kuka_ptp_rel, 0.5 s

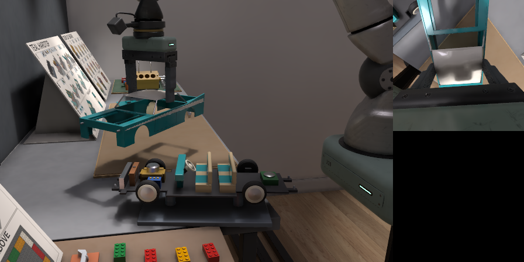R joints 28 25 24 98 -11 60 -50, 545 -86 167, 0 0 -100, 76 -65 0, 90. Torso joints 457. Base. Camera 581 687 323, -17 -94 -30, -98 17 0

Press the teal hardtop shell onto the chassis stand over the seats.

PTP_REL {A1 -14.64, A2 -10.58, A3 -1.79, A4 7.43, A5 5.02, A6 1.97, A7 45.74}
GRIP(80.7)
